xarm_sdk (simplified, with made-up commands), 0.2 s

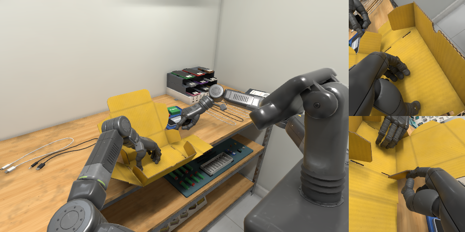R 635 -204 864, 8 23 -97, 34 91 24, 0, tips 32 78 95, 28 109 121, 5 40 64, -10 38 59, -22 37 55. L 582 46 837, 1 0 -100, 0 100 0, 53, tips 15 -14 124, 21 -81 125, 4 -82 125, -12 -84 122, -27 -83 111. Base. Camera 53 392 1384, 66 -59 -47, -66 -75 3
right.set_servo_cartesian([634.7, -204.4, 863.6, 165.9, -0.1, 159.7])
right.set_gripper_position(0)
right.move_thumb(32.3, 77.9, 94.5)
right.move_index(28.4, 109.4, 121.1)
right.move_middle(5.5, 40.0, 64.0)
right.move_ring(-10.0, 37.6, 58.9)
right.move_little(-22.1, 37.1, 54.8)
left.set_servo_cartesian([582.0, 45.8, 837.0, 179.8, 0.3, -179.9])
left.set_gripper_position(468)
left.move_thumb(15.5, -13.6, 124.1)
left.move_index(21.1, -81.0, 124.8)
left.move_middle(3.9, -82.0, 124.7)
left.move_ring(-12.2, -84.1, 121.6)
left.move_little(-26.9, -82.7, 110.9)
base.move(0.0, 0.0, 0.0)

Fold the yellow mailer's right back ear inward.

right.set_servo_cartesian([630.2, -171.1, 867.3, 165.8, -0.3, 159.8])
right.move_thumb(32.8, 77.5, 93.9)
right.move_index(29.3, 109.5, 121.0)
right.move_middle(5.4, 40.0, 63.9)
right.move_ring(-10.0, 37.7, 58.7)
right.move_little(-21.9, 37.6, 54.2)
left.set_servo_cartesian([581.8, 49.3, 819.8, 177.8, -0.2, -179.9])
left.set_gripper_position(497)
left.move_thumb(15.5, -12.0, 124.2)
left.move_index(21.2, -82.4, 125.6)
left.move_middle(3.9, -83.1, 125.6)
left.move_ring(-12.3, -83.9, 121.6)
left.move_little(-27.9, -85.6, 108.9)
